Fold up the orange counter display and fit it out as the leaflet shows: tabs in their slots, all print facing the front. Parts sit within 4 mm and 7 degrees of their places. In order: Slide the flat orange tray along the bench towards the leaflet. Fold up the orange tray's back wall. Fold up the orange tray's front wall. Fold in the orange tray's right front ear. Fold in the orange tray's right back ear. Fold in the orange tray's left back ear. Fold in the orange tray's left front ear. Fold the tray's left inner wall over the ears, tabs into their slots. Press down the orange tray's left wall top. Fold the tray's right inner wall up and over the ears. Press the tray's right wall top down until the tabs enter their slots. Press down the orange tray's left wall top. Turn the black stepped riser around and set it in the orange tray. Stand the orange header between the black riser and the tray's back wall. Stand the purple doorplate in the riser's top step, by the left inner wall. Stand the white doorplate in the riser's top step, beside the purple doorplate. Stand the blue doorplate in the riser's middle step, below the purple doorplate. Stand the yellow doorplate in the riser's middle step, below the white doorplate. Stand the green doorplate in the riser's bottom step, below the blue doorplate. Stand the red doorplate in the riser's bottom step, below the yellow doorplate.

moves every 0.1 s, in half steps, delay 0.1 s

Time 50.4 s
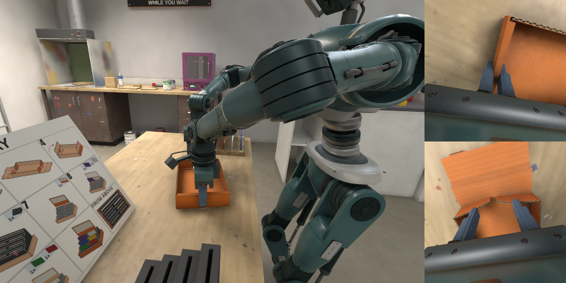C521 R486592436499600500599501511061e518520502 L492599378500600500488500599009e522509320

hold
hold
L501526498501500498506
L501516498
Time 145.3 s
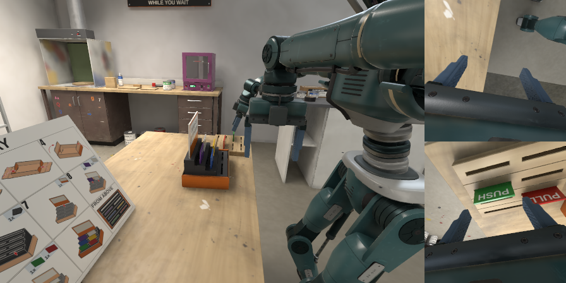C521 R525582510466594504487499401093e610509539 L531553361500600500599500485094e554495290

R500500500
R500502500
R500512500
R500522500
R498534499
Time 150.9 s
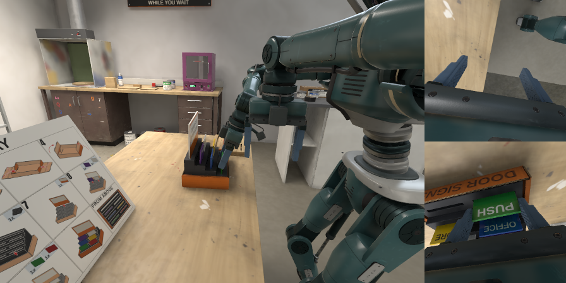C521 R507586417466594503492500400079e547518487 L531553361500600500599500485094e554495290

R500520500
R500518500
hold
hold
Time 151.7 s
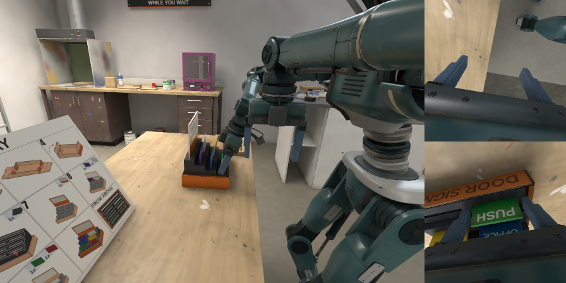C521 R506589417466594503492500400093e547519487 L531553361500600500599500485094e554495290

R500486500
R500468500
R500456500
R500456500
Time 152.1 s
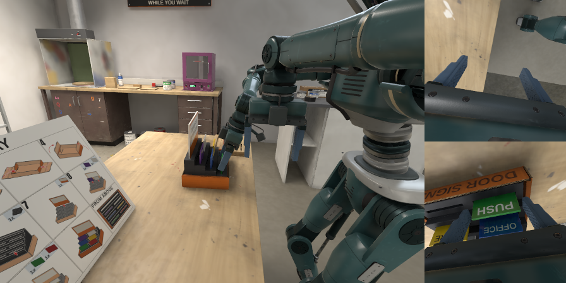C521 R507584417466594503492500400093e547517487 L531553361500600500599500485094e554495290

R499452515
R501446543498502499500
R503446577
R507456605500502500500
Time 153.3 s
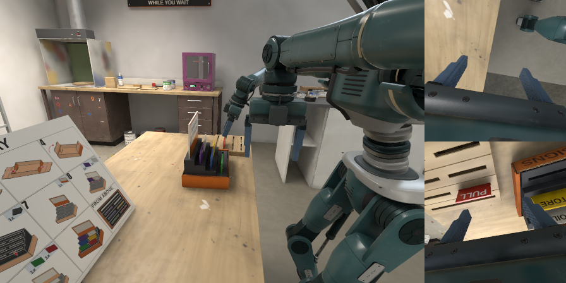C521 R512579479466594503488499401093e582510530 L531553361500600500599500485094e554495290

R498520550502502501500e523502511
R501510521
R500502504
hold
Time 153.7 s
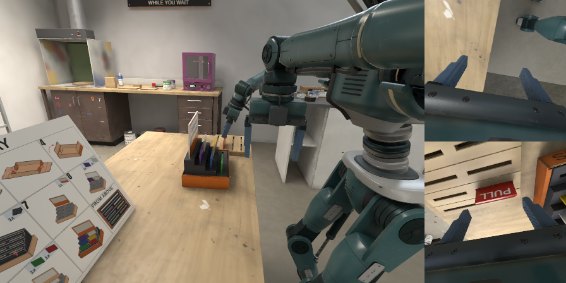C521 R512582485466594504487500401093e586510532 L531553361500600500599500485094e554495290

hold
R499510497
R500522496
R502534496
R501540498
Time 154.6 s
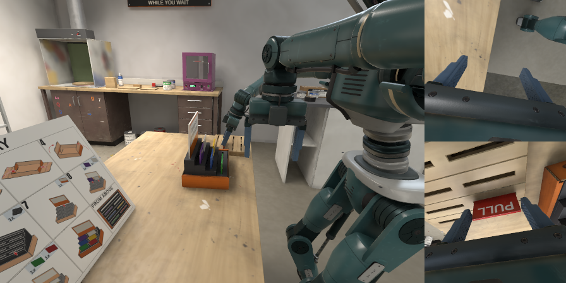C521 R512592485466594504487500401080e584515531 L531553361500600500599500485094e554495290

hold
R500498500
R500488500
R499476497500500500490
R498458490
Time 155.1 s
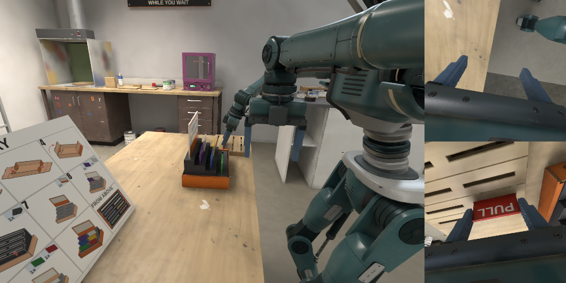C521 R512590485466594504487500401079e584514531 L531553361500600500599500485094e554495290

R497444474
R494436444500498500500
R491436413500496500500e444476469
R491448395500494500500
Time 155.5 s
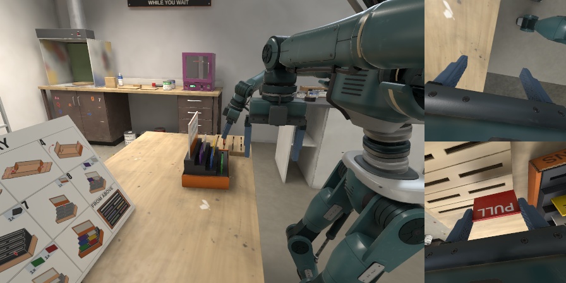C521 R511579476466594504488500401079e578510528 L531553361500600500599500485094e554495290

R493464386
R492486383500496500500
R492504387500496500500
R493524419
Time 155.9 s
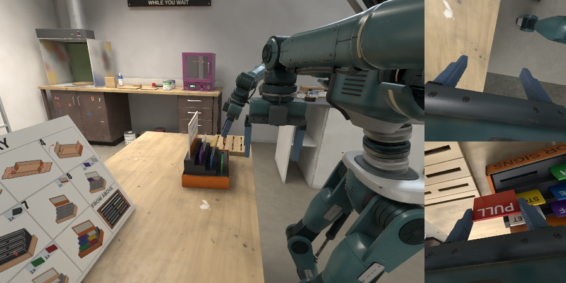C521 R509573452466594503491500400079e562510515 L531553361500600500599500485094e554495290

R496536454500498500500e472514466
R499536484
R500530496
R500518500
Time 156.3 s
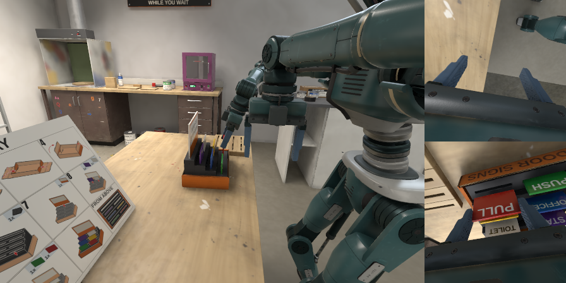C521 R509580443466594503492500400079e558513510 L531553361500600500599500485094e554494290

R500506500
hold
hold
R497506501
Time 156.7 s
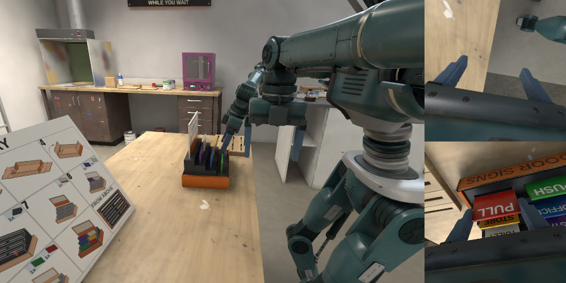C521 R509581443466594503492500400079e558513510 L531553361500600500599500485094e554495290

R496514503498498499500
hold
R499504502500500500500
hold
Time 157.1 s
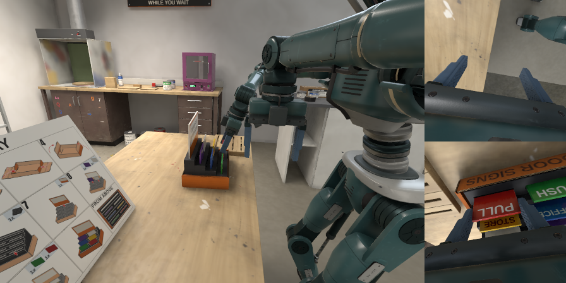C521 R508583444466594502493499400079e559514510 L531553361500600500599500485094e554495290

hold
R500506500
R500512500
R500514500
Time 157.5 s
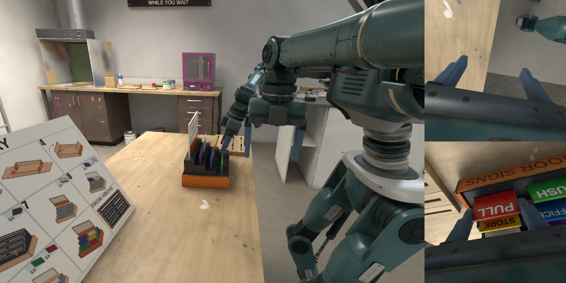C521 R508584443466594502493500400079e559515510 L531553361500600500599500485094e554495290

R500512500
hold
hold
hold
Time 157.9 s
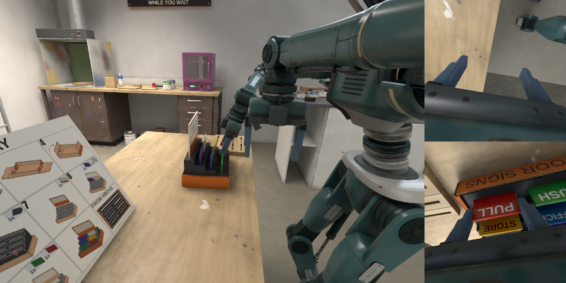C521 R508585443466594502493500400079e559516509 L531553361500600500599500485094e554495290

R500508500
R500514500
R500520500
R500522500
hold
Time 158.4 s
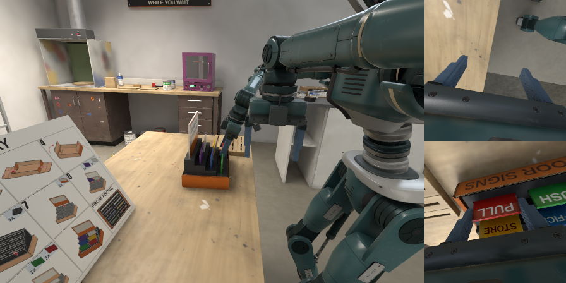C521 R508587443466594502493500400079e559517509 L531553361500600500599500485094e554494290

R500516500501502498500
hold
hold
R500516500501500498514
hold
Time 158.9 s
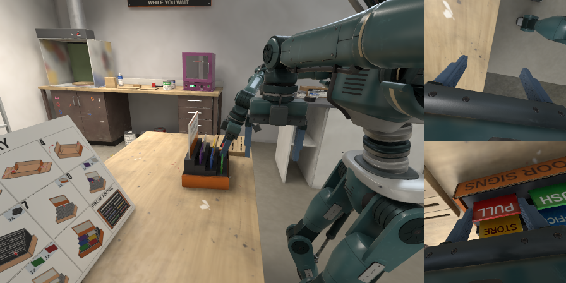C521 R508587443465594502493500400079e559517509 L531553361500600500599500485094e554495290

hold
hold
R502496501
R502480501
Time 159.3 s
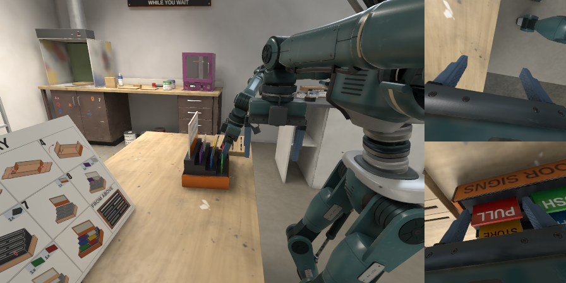C521 R508589443466594503493500400093e558518509 L531553361500600500599500485094e554495290

R499462502
R498454499
R503456499
R519454493e500474504
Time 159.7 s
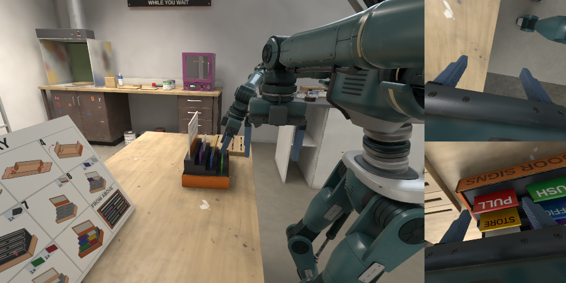C521 R509580443466594503493500400093e559514510 L531553361500600500599500485094e554495290

R539454488e503472508
R562456477e500474504
R577460473
R588464469
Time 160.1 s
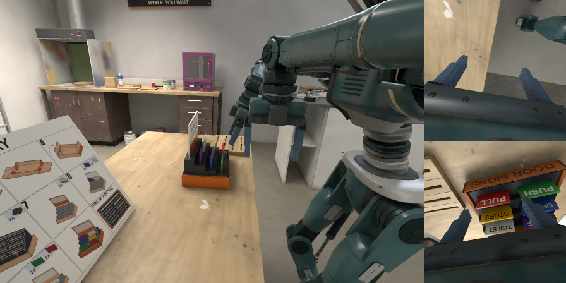C521 R520571439466594502493500400093e559509511 L531553361500600500599500485094e554495290

R585464470
R572472475
R551480482
R527490491
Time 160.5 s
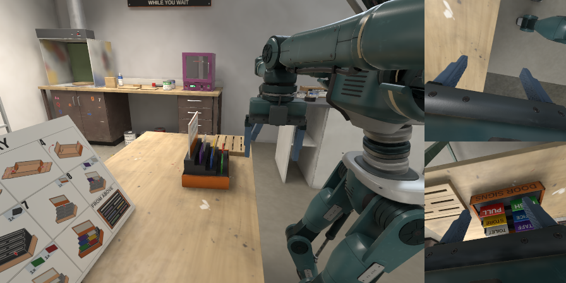C521 R535564434466594502492500400093e557507509 L531553361500600500599500485094e554495290

hold
hold
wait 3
R501502498
hold
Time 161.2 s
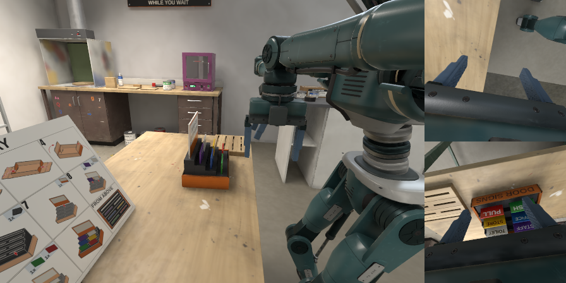C521 R537564434466594502492500400093e557507508 L531553361500600500599500485094e554495290

hold
hold
hold
hold
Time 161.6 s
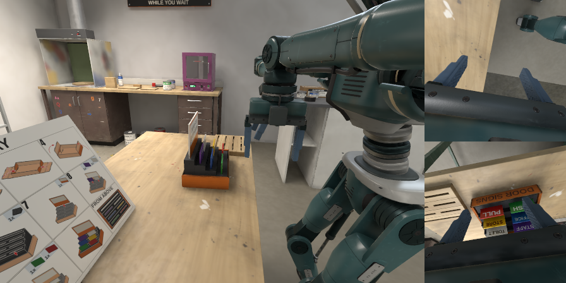C521 R537564433466594502492500400093e556507508 L531553361500600500599500485094e554495290

hold
hold
hold
hold
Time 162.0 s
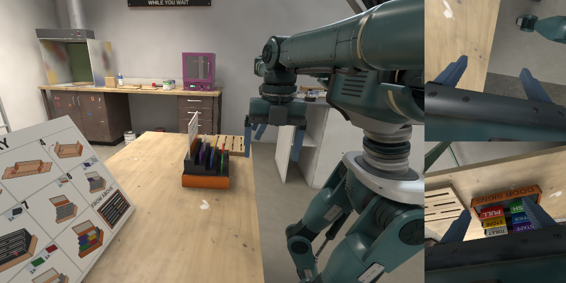C521 R537564433466594502492500400093e556507508 L531553361500600500599500485094e554495290

done
